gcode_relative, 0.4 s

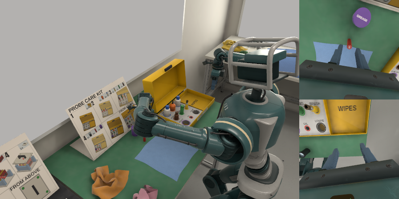R 336 -366 984, 2 -1 -100, 20 -98 1, 61. L 500 144 882, 1 0 -100, 0 -100 0, 36. Base. Camera -109 932 1753, 49 -67 -56, -81 -59 0

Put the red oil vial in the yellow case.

T2 G91 G1 X1.3 Y-0.3 Z-19.9 A0.0 B0.0 C-0.1 S30.7
